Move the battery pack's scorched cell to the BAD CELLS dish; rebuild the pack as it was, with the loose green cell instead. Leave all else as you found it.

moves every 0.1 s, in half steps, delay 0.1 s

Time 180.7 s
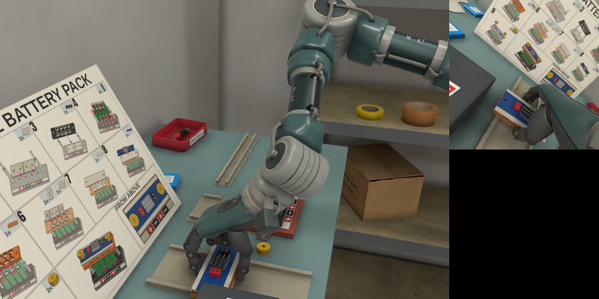C526 R498625393499600500404500527050t515514624i524578625m507578625r490540561l479540555e546542458

Ri499489499m499488497r500501497l500500498
R502496499
R502488499r500501498l500501498
R501474497
R501452497r499501499l500501498
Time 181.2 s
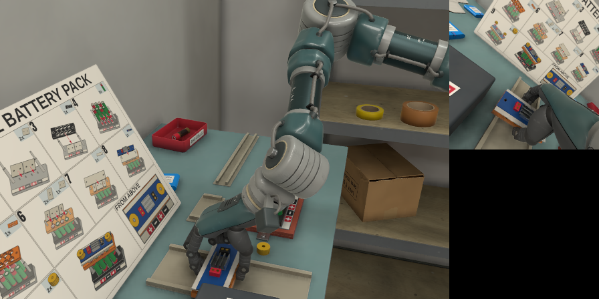C526 R498625393499600500404500527050t515514624i524578625m506578625r490541558l479541552e546542458

R502432499
R504416502e521452510
R507414507r500501499e526450514
R513426520e531458525
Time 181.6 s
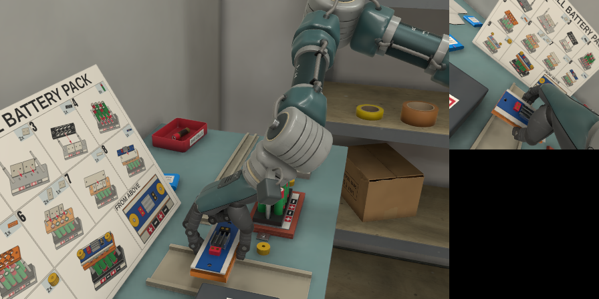C526 R498612393499600500404499527050t515514624i524578625m506578625r490542557l478542551e549535460

R523446538501500497500e536472543
R533468557e542482556
R542482571500502500500e550490568
R547494579e559496574
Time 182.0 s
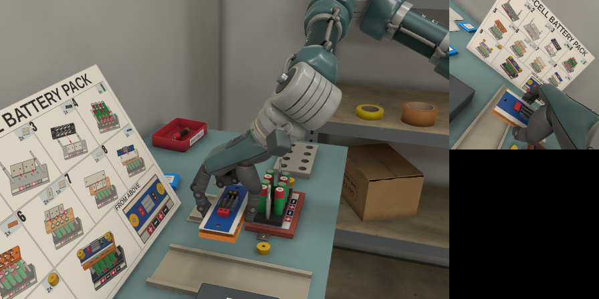C526 R502601400500600500404500527050t515514624i524578625m506578625r490542556l478542551e557528468

R547498582e564502575
R548500583e570506573
R547498582e576508572
R550498582
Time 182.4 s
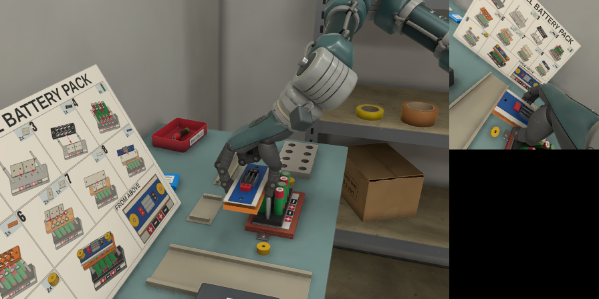C526 R511600417499600500404499528050t515514624i524578625m506578625r490542556l478542551e570528483

R549500581501502497500
R545500578
R540502567e583518548
R526508543
